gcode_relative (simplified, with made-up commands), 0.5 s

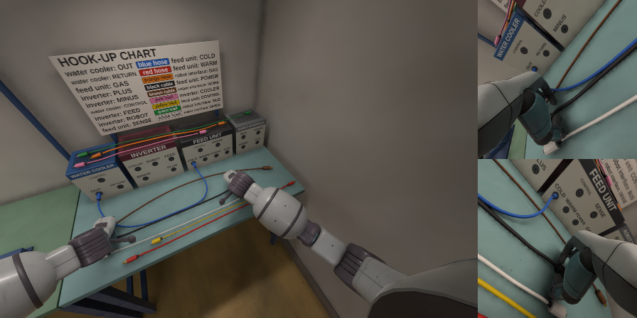R 665 -114 4, 17 -26 -95, 95 29 9, 15, tips 24 33 133, 26 83 135, 9 55 93. L 515 439 4, 0 31 -95, -96 -26 -9, 15, tips 24 -34 133, 26 -83 136, 9 -54 93. Base. Camera 130 -17 736, 70 -15 -69, -21 -98 0

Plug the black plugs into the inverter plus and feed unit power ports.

T1 G91 G1 X0.3 Y0.1 Z-3.4 A0.0 B0.0 C0.0 S8.5
T1 M100 (thumb) 0.1 3.5 -1.2
T1 M100 (index) 0.8 -7.6 -1.2
T2 G91 G1 X-11.3 Y23.3 Z-1.6 A0.0 B0.0 C0.0 S15.5
T2 M100 (thumb) -0.1 1.0 0.0
